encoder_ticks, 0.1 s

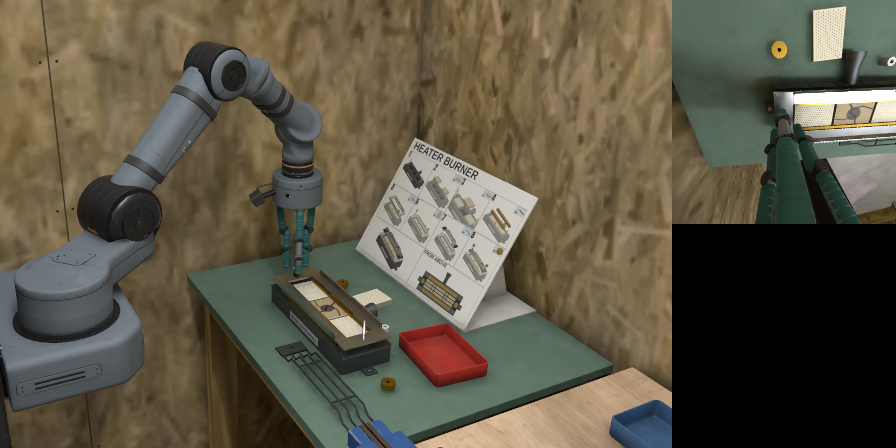R joints -42 25 39 94 -14 54 -38, 561 228 87, 1 0 -100, 66 -76 0, 28. Torso joints 796. Base. Camera -110 -1090 826, 46 79 -40, 87 -49 3
1566,2330,2488,3121,1884,2668,1617,28,796,0,0,2048

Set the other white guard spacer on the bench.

1564,2334,2499,3127,1891,2645,1622,0,796,0,0,2048
